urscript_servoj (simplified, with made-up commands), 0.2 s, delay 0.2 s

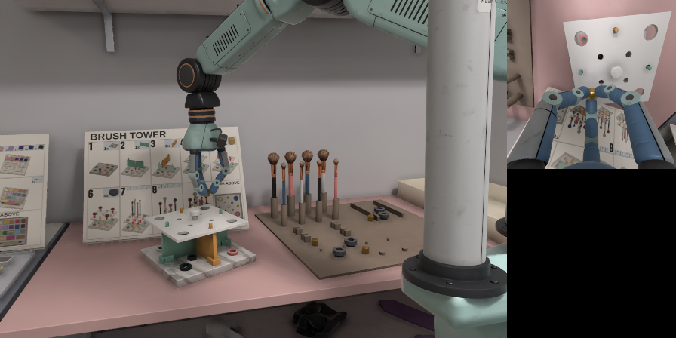R joints -38 52 65 -3 62 -41, 490 394 150, -4 -2 -100, 16 99 -3, 11, tips 0 -12 146, 12 7 146, -12 7 147. Torso joints 313. Base. Camera -365 461 369, 96 -20 -20, -21 -98 -2
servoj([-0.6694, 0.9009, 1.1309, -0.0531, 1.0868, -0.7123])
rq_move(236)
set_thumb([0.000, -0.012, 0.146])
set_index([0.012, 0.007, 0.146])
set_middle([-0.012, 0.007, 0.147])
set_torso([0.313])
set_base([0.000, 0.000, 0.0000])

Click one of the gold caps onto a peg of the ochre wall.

servoj([-0.7150, 1.0861, 0.7801, -0.0476, 1.2454, -0.7532])
rq_move(255)
set_thumb([0.000, -0.003, 0.141])
set_index([0.000, 0.001, 0.139])
set_middle([0.002, -0.001, 0.139])
